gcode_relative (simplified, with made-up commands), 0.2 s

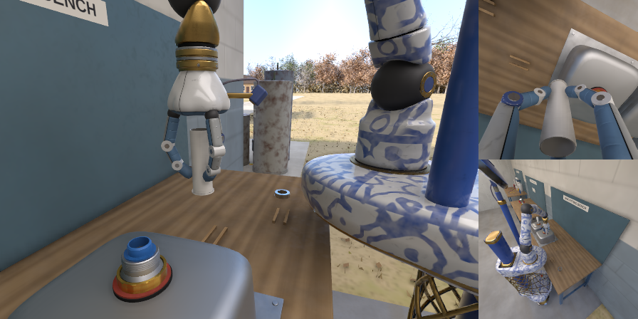R 225 391 227, 0 0 -100, -34 94 -1, 26, tips 0 -21 146, 18 10 146, -18 10 146. Base. Camera -91 616 349, 69 -67 -27, -70 -72 0

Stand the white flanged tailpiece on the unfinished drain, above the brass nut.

G91 G1 X-14.4 Y41.8 Z3.8 A0.0 B0.4 C8.1 S10.8
